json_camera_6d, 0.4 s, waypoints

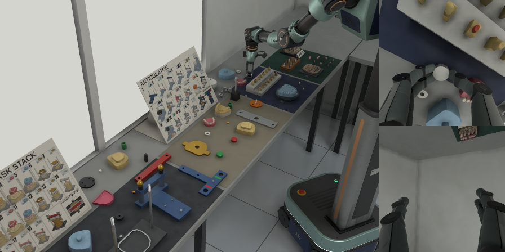R 830 -604 2317, -42 -32 85, -88 37 -30, 126, tips 0 -75 146, 12 74 147, -12 74 147. L 325 -282 2409, 0 80 59, -13 59 -80, 23, tips 0 20 145, 12 -20 146, -12 -19 147. Base. Camera 2019, 0 -81 -59
{"right": {"position": [0.830, -0.604, 2.317], "rotation": [0.216, 0.874, 0.435, -0.883, 0.365, -0.295], "gripper": 0.126, "thumb": [0.000, -0.075, 0.146], "index": [0.012, 0.074, 0.147], "middle": [-0.012, 0.074, 0.147]}, "left": {"position": [0.325, -0.282, 2.409], "rotation": [0.991, 0.083, -0.106, -0.135, 0.587, -0.798], "gripper": 0.023, "thumb": [0.000, 0.020, 0.145], "index": [0.012, -0.020, 0.146], "middle": [-0.012, -0.019, 0.147]}, "base": [0.000, 0.000, 0.000]}

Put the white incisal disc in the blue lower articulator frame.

{"right": {"position": [0.830, -0.604, 2.317], "rotation": [0.217, 0.874, 0.435, -0.883, 0.366, -0.295], "gripper": 0.126, "thumb": [0.000, -0.075, 0.146], "index": [0.012, 0.074, 0.147], "middle": [-0.012, 0.074, 0.147]}, "left": {"position": [0.316, -0.314, 2.351], "rotation": [0.978, 0.127, -0.164, -0.207, 0.580, -0.788], "gripper": 0.008, "thumb": [0.000, 0.007, 0.140], "index": [0.012, -0.010, 0.143], "middle": [-0.012, -0.008, 0.143]}, "base": [0.000, 0.000, 0.000]}
